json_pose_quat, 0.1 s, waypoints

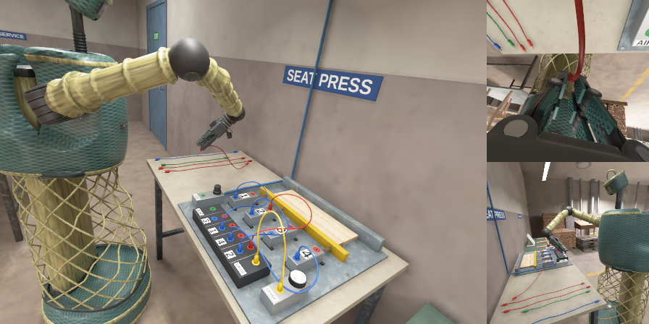R 545 73 256, -66 -7 -75, 12 -99 0, 14. Base. Camera 688 -1067 649, 6 92 -38, 99 -1 12
{"arm": {"position": [0.545, 0.073, 0.256], "rotation": [0.019, 0.934, 0.055, -0.352], "gripper": 0.014}, "base": [0.000, 0.000, 0.000]}

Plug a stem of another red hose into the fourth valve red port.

{"arm": {"position": [0.621, 0.007, 0.267], "rotation": [-0.005, 0.955, -0.012, -0.296], "gripper": 0.000}}
